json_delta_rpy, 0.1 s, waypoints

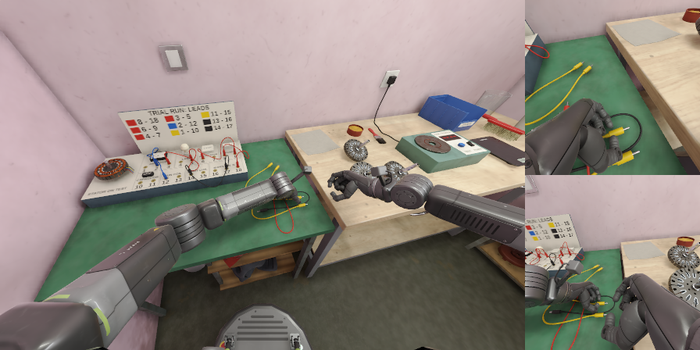R 460 -231 989, 3 67 -74, 100 -4 0, 11, tips 18 28 106, 17 66 108, 7 43 75, -10 40 66, -21 39 60. L 531 -149 853, -8 -53 -85, -93 -25 25, 5, tips 17 -33 106, 18 -63 108, 6 -43 74, -10 -40 65, -21 -39 60. Base. Head 0 45. Camera 74 -2 1459, 70 0 -71, 0 -100 0

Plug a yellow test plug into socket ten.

{"right": {"position": {"x": 1.0, "y": -0.7, "z": -0.7}, "rotation": {"roll": -0.4, "pitch": 0.1, "yaw": 0.2}, "grip": 0.12, "thumb": {"thumb_x": 0.3, "thumb_y": -0.7, "thumb_z": 0.0}, "index": {"index_x": -0.1, "index_y": 0.4, "index_z": -0.2}, "middle": {"middle_x": -0.5, "middle_y": 0.0, "middle_z": -0.2}, "ring": {"ring_x": -0.1, "ring_y": 0.1, "ring_z": 0.4}, "little": {"little_x": 0.6, "little_y": 0.0, "little_z": -0.2}}, "left": {"position": {"x": -2.7, "y": -0.9, "z": -8.5}, "rotation": {"roll": -0.3, "pitch": 0.7, "yaw": 0.2}, "grip": 0.02, "thumb": {"thumb_x": 0.0, "thumb_y": 0.4, "thumb_z": -0.1}, "index": {"index_x": 0.0, "index_y": 5.0, "index_z": -0.1}, "middle": {"middle_x": -0.2, "middle_y": 0.7, "middle_z": 0.2}, "ring": {"ring_x": -0.2, "ring_y": -0.4, "ring_z": -0.3}, "little": {"little_x": 0.1, "little_y": 0.6, "little_z": -0.3}}, "base": {"forward": -0.1, "left": 0.1, "turn_left": -0.1}, "head": {"pan": -0.8, "tilt": -0.5}}
